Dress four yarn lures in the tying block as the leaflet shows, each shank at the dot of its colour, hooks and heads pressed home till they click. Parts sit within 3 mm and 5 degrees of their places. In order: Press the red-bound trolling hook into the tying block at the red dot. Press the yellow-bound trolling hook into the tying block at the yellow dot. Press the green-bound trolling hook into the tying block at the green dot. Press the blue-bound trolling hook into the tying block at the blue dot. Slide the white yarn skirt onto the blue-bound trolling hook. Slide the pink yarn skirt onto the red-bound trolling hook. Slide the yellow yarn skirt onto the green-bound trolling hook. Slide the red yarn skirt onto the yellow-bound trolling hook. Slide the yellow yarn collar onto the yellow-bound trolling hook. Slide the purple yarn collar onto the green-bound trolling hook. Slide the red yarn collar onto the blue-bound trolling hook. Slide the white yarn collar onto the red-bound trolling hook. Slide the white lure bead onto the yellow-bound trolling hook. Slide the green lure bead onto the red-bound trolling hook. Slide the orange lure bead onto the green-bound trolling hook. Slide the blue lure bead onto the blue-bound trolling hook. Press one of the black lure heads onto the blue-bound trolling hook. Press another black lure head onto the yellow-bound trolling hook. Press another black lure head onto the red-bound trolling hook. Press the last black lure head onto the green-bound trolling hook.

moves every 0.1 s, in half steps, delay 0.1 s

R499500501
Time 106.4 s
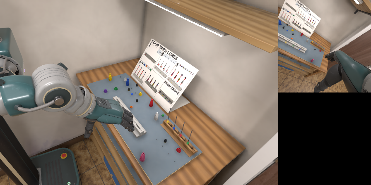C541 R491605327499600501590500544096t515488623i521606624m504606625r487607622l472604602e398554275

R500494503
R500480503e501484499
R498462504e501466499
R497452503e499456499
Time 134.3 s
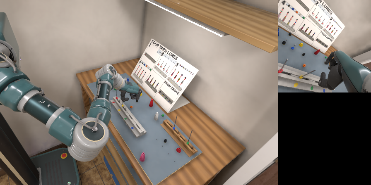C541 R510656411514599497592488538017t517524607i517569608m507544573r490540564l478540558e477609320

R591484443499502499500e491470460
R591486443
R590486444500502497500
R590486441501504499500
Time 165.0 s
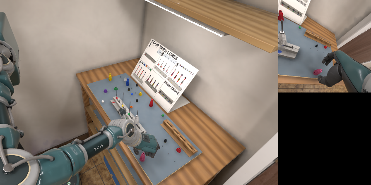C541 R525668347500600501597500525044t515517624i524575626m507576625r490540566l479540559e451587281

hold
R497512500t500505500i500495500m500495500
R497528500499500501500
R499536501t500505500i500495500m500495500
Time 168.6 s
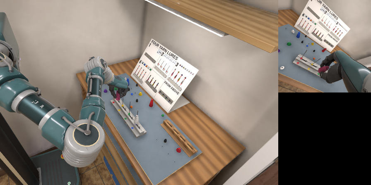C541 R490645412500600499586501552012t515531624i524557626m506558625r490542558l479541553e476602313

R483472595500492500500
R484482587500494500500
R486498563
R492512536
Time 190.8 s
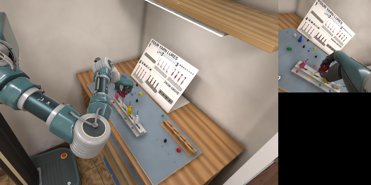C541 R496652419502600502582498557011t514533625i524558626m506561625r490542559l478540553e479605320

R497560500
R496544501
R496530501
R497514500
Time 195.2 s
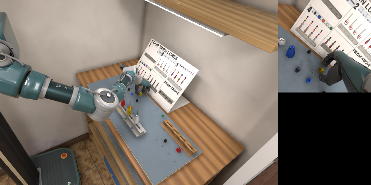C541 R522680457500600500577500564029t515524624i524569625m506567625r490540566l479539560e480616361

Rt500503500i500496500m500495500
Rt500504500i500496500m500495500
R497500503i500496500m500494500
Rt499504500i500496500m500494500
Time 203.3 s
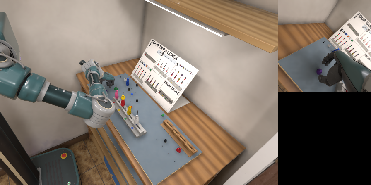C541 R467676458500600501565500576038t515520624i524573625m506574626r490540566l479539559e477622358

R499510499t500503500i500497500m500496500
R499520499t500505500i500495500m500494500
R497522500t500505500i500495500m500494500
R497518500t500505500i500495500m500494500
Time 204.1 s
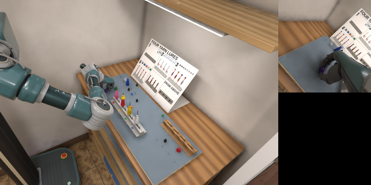C541 R467681457500600501565500576021t515528624i524564625m506563626r490540566l479539559e475625358

Rt500505500i500495500m500494500
Rt500506500i500494500m500494500
Rt500501500i500494500m500499499
Rt501506498i499498499m500497498
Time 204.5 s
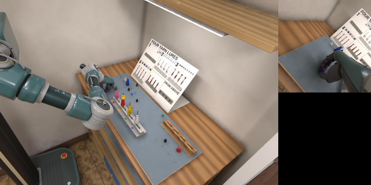C541 R467681458500600500565500576013t515530625i524559626m507558627r490540566l479539559e475625358

Rt501510497i499498498m499495497r500500497l500501498
Rt501509497m500496498l501500497
Rt501507498r500500497l501500497
Rr500500497l501501498
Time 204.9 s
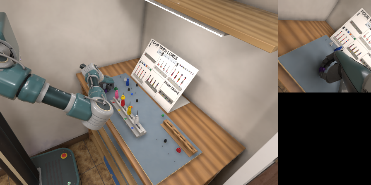C541 R467681457500600500565500576012t515531625i524559625m506557626r490540563l479539557e475625358

Rr500501498l500501498
R499502501r500501498
Rt500507498l500501499
Rr500501498l500501499
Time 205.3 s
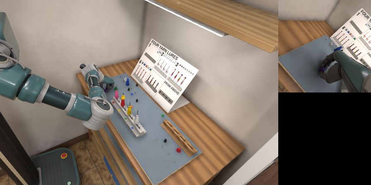C541 R467681457500600500565500576013t515531624i524559625m507557626r490541561l479540555e475625358

Rt500508498i499497499
Rt500509498l500500499
R501494499t500508498r500501499
R510480496
R530464492t500507499
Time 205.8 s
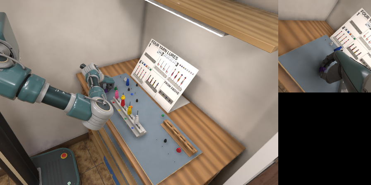C541 R467681457500600500565500576012t515531624i524559625m507557626r490542559l478541553e475625358

R552452486500502500500t500506499m499496499e524460476
R573446480500504500500r500499501e527454470
R588446475500506500500i500498500l501500501e525454465
R592450468500508500500e521458460
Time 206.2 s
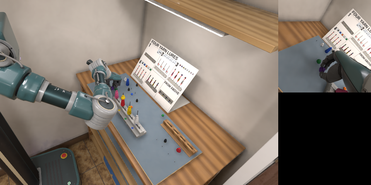C541 R480671454500600500567500575012t515531625i524559625m506557626r490542559l478541553e480618353

R593448463500508500500m500497498e517458456
R583448452500508500500i499497499r500500501e513460451
R571444439500508500500e509460441
R555444424500508500500e503464428
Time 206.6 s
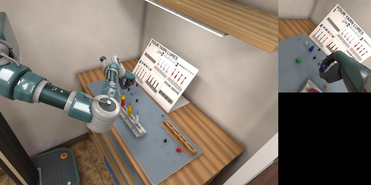C541 R499660445500600500571500571012t515531625i524559626m506557626r490541560l479541554e483609344

R538446413499508499500e498462419
R520450405499508499500
R506452401500508500500
R500458401500506500500
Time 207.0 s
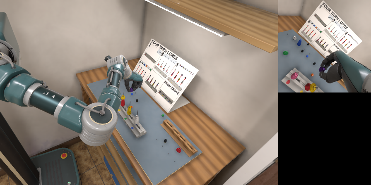C541 R507649426500600500575500566012t515531625i524559626m506557626r490541560l479541554e483601327

R497466404500506500500
R496484420
R496504447
R497512473
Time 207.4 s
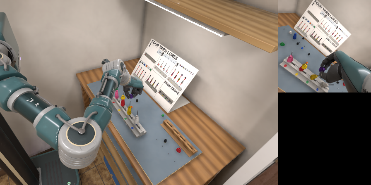C541 R507644407500600501577499564012t515531625i524559626m506557626r490541560l479541554e476596309

Rt499506498m500497499l500500501
R499502499
hold
hold
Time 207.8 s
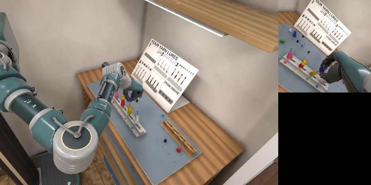C541 R507646405500600501577500564012t514531624i524559626m506558626r490541560l479541555e474595306

R496500501499500499500
R496502501497500497500t500505499
R493506501
R494510500
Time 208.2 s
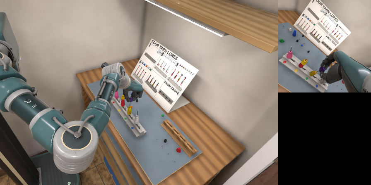C541 R507646404501600500577499564013t514531624i524559626m506558626r490541560l479541555e474595306

R496512501
R499510501
R499508501
hold
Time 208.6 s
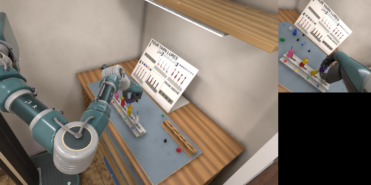C541 R507649404501600499577499564013t514531624i524559626m506557626r490541560l479541555e474596306

hold
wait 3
R496496501
hold
hold
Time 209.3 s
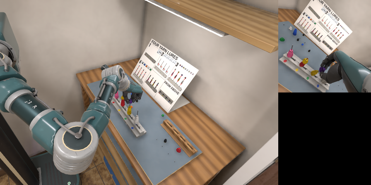C541 R507649404501600499577499564013t514531624i524559626m506557626r490541560l479541555e474597306

hold
R499510501
R499520501e500500500
R497528500501500499500
R499528501
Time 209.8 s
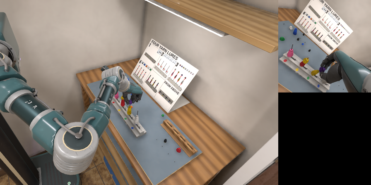C541 R507651404501600499577500564013t514531624i524559626m506557626r490541560l479541555e474597306

R497526500
R497518503
R497510500
hold
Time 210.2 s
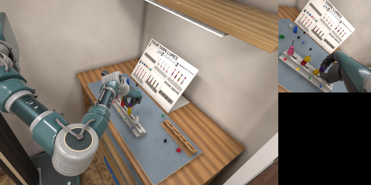C541 R507656405502600500577499564013t514531624i524559626m506557626r490541560l479541555e473599306

R497500500t501506499
hold
Rt501504499i500498499m500498499
R497498503t500501500i500499500m500499500
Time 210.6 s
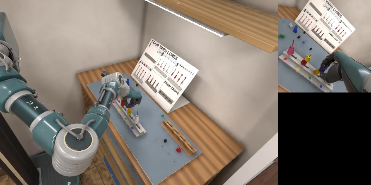C541 R507657404502600500577498564013t515531625i524559626m506557626r490541560l479541555e473599306

Rt500499500i500501500m500501500
Rt500499500i500501500m500502500
R497498500t500498500i500502500m500502500
Rt500497500i500503500m500503500
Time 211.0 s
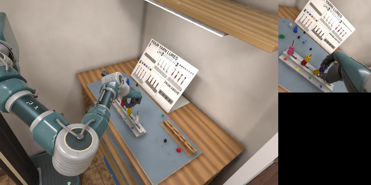C541 R507656405502600500577499564015t514529625i524560626m506559626r490541560l479541555e473599306

Rt500495500i500507500m500507500r500500501l500500501
Rt500491500i500511500m500513500r500500502l500499502
R499496501i500510500r500498503l500499503
R499482501t501496500r500499503
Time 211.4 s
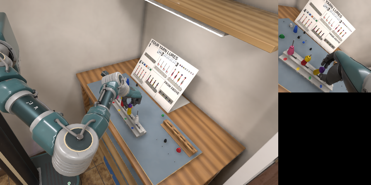C541 R507656404502600500577498564028t514524625i524567626m506566626r490541561l478540556e473599306

R500464500l500500502
R506440495m500501500r500500502
R518424487500502500500m500501499
R534434475500512500500
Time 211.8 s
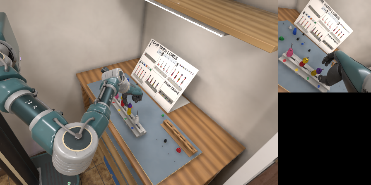C541 R508649404502600500577498564038t515520625i524573626m506573626r490540565l478540559e474596305

R547456466500522500500l501499501
R550484463500532500500
R549502465500536500500
R543514470500538500500e503498503
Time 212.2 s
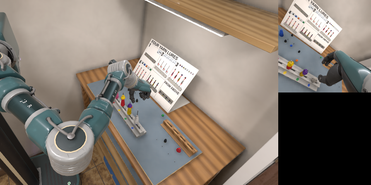C541 R517640397502600500586498552039t515520625i524573626m506574625r490540566l479539560e473592303

R538516471500538500500
R536518474500538500500
R536520474500538500500
R534518475499538499500
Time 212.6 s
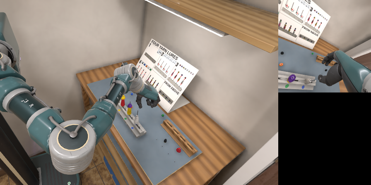C541 R526643391501600500596499526039t515520625i524573626m506574625r490540566l479539560e474593304

R533516476499536499500
R531516478500536500500
R530518476500538500500
R531516478500538500500
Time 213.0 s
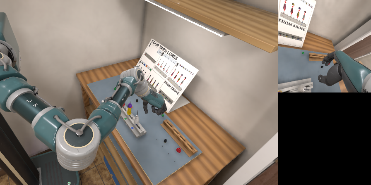C541 R534647386501600500600499500039t515520625i524573626m506574625r490540566l479539560e475595308

R531516478499538499500
R531516478499538499500
R530518476500538500500
R530516476500538500500
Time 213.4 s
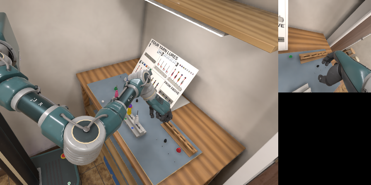C541 R541651381501600499596499472039t515520625i524573626m506574625r490540566l479539560e477598313

R530516476499538499500e511506528
R533516476499536499500e512506532
R534516478500536500500e511508533
R534518475501538499500e511512536
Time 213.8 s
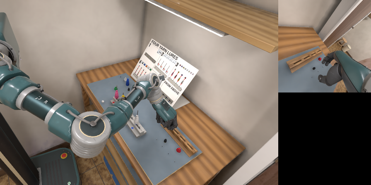C541 R548655375500600499585499447039t515520625i524573626m506574625r490540566l479539560e480600318

R534520475501538499500e513512542
R536522474500538500500e513508545
R537524472500538500500
R538528471499536499500
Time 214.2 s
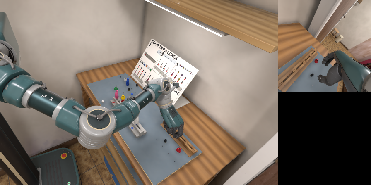C541 R556660370500600500567500425039t515520625i524573626m506574625r490540566l479539560e482602326

R538534471499536499500
R540544473499530499500
R536554474499520499500
R521550481499510499500
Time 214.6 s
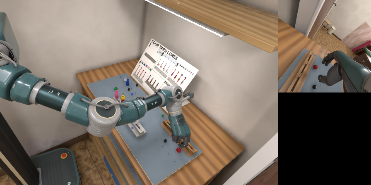C541 R565668364500600500546500411039t515520625i524573626m506574625r490540566l479539560e484604339

R508538491
R500518497
R497506500
hold
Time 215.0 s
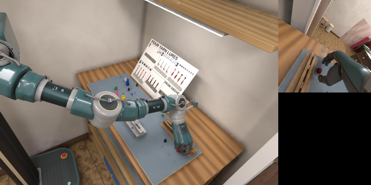C541 R569676361500600499541499409039t515520625i524573626m506574625r490540566l479539560e484607347

hold
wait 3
R494496500
hold
hold
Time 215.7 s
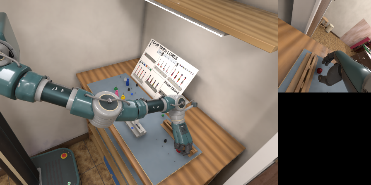C541 R569676361500600499542499409039t515520625i524573626m506574625r490540566l479539560e484607347

hold
R496508501t500507500i500494500m500495500
R497518500503500500500
R497520500t500506500i500494500m500495500
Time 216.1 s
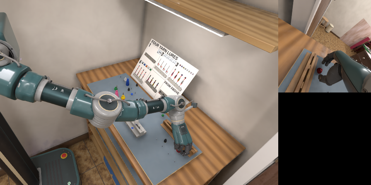C541 R569678361500600499542499409033t515523625i524570626m506571625r490540566l479539560e484607347

R497516497t500506500i500494500m500495500
R496512498t500505500i500494500m500495500
R496508501t500505500i500494500m500495500
Rt500506499i500494499m500495500
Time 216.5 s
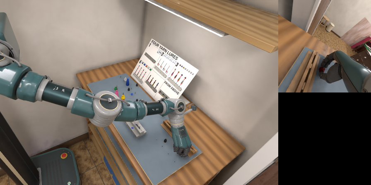C541 R569682361500600500542500409019t515530625i524562626m506565625r490540566l479539560e484609350

R496498501t500506499i500494499m500495500
Rt500501500i499499500m500495500
Rm500495500
Rt500503499i499497499m500499499
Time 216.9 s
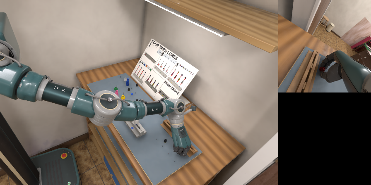C541 R569682361500600500542500409014t515532625i524560626m506560626r490540566l479539560e484609351

Rt501509498i499495499m500499499r500501499l500501498
Rt501508498r500500497l500500497
hold
R494496500t500506498r500500497l500500497
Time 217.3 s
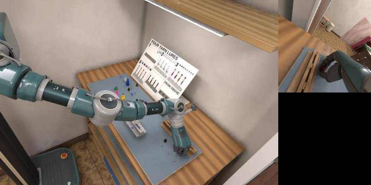C541 R569682361500600500542500409013t515533625i524560626m507560625r491540564l479539558e484609351

R493482501
R490464504i500496498
R478444511500496500500t501505499r499501499l500501499
R465434518500488500500e501478432
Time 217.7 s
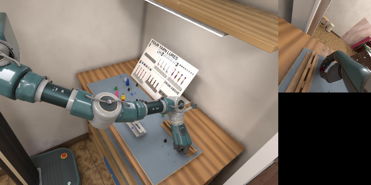C541 R568677361500600500542500409012t514533624i524560626m507560625r491540561l479539555e484608347

R455438521500476500500
R452450524500468500500
R453462526501462501500
R455468524500462503500
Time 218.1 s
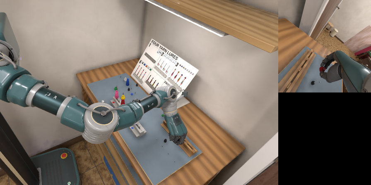C541 R559666366501600500558500418013t514532625i524560625m507560625r490541561l478540555e483604331

R456474523500462503500
R458476524500462500500
R459478523500462500500
R459480523500462500500
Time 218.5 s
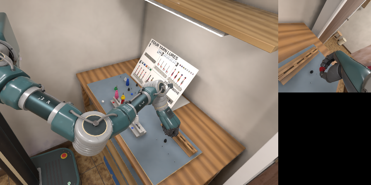C541 R551660371500600500578500438013t514532625i524560625m507560625r490541561l478540555e480602320

R458480522501462501500
R461480522501462501500e486482464
R462480520500462500500
R461480522500462500500
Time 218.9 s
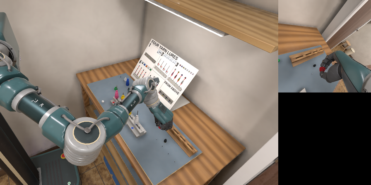C541 R543656375500600500592500462013t514532625i524560625m507560625r490541561l478540555e477600313

R459480523500462500500
R461480522500462500500
R459480523500462500500
R456480523501462501500
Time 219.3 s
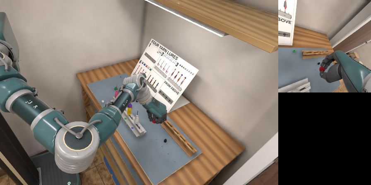C541 R535652380500600500599500489013t514532625i524560625m507560625r490541561l478540555e474597307

R455478524501462501500
R453478526500462500500
R449476530500462500500
R444478531500464500500
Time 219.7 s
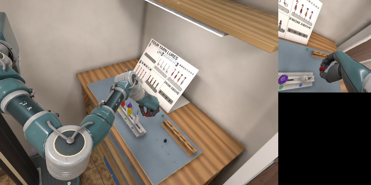C541 R525648385500600500599500517013t514532625i524560625m507560625r490541561l478540555e472595302

R452484527500474500500
R463490522501484501500e499492496
R478496511e500492497
R490498504500498500500
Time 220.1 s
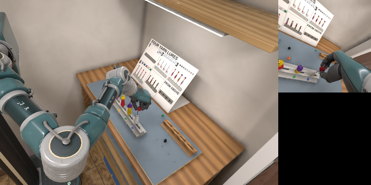C541 R517645390499600500594501533013t514532625i524560625m507560625r490541561l478540555e471593300

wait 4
R499500501
hold
R499500501
Rt502506499i499497500m499498499
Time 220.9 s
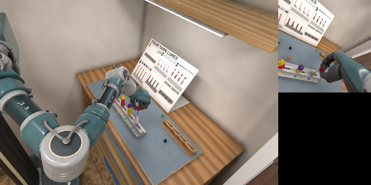C541 R516645390499600500594501533013t514532625i524560625m507560625r490541561l478540555e471593300

hold
hold
R496500501499500499500
R494504503497500497500
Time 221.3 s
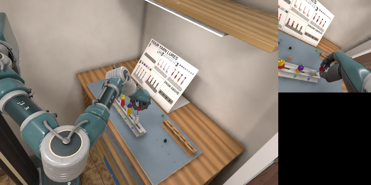C541 R517645390499600500594501533012t516533625i524560626m506560625r490541561l478540555e471593300

R493508501496500498500
R494510503
R496510501
R497510500
